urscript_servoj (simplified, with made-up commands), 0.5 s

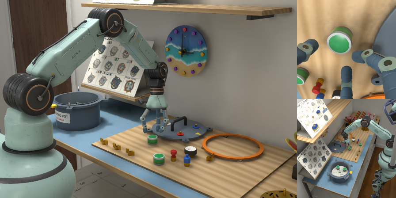R joints 1 48 83 -11 54 32, 543 -48 74, -15 -15 -98, 90 -44 -7, 44, tips 0 -54 147, 15 9 147, -15 9 146. Torso joints 313. Base. Camera -560 -1015 658, 70 65 -29, 68 -74 0
servoj([0.0162, 0.8363, 1.4399, -0.1914, 0.9408, 0.5572])
rq_move(177)
set_thumb([0.000, -0.054, 0.147])
set_index([0.015, 0.009, 0.147])
set_middle([-0.015, 0.009, 0.146])
set_torso([0.313])
set_base([0.000, 0.000, 0.0000])

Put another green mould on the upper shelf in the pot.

servoj([0.0110, 0.8747, 1.4342, -0.1963, 0.9090, 0.5705])
rq_move(176)
